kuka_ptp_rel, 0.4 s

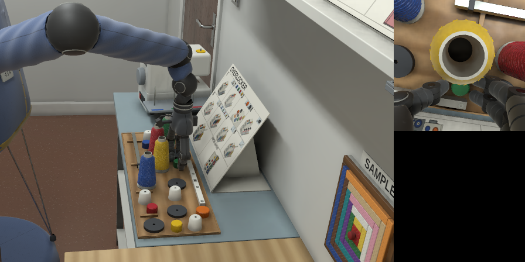R joints 123 34 -127 108 -66 20 50, 749 -212 32, -1 0 -100, -33 95 0, 34, tips 0 -29 177, 15 27 178, -15 27 178. Torso joints 472. Base. Camera 786 -1751 905, 1 90 -45, 100 3 8

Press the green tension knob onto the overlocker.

PTP_REL {A1 -0.06, A2 0.05, A3 -0.01, A4 0.00, A5 -0.01, A6 -0.05, A7 -0.04}
GRIP(20.9)
SET_thumb({thumb_x 0.0, thumb_y 8.5, thumb_z 0.7})
SET_index({index_x 0.0, index_y -6.2, index_z 0.0})
SET_middle({middle_x 0.0, middle_y -6.2, middle_z 0.0})
